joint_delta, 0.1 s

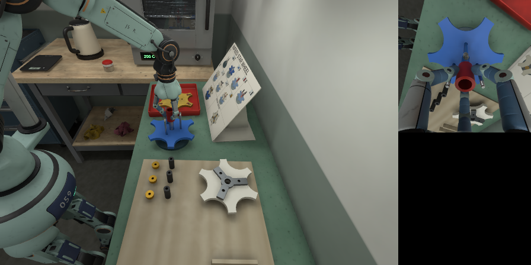R joints -32 28 97 -4 52 30, 437 267 135, 0 -1 -100, 100 6 0, 25, tips 0 -19 146, 18 11 146, -19 11 146. Torso joints 315. Base. Camera 539 -347 631, 2 72 -70, 100 0 3

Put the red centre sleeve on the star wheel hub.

R501524515498460502486t500513495i482491491m517490491
